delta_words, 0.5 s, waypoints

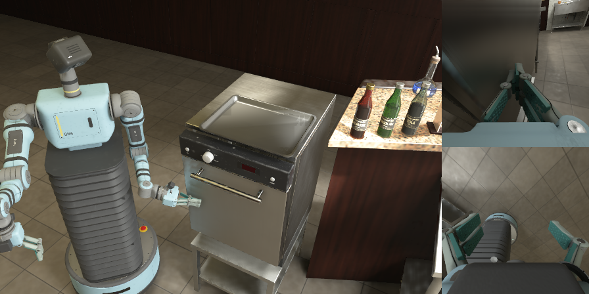R -636 1004 741, 0 100 0, -96 0 -28, 120. L -88 1147 1159, 97 23 -9, -12 15 -98, 0. Camera 1911, 1 59 81, 100 -1 0

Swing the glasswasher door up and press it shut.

R right 2 up 1 away 1 tipaway 0 L right 11 up 2 away 11 ccw 5 open 1
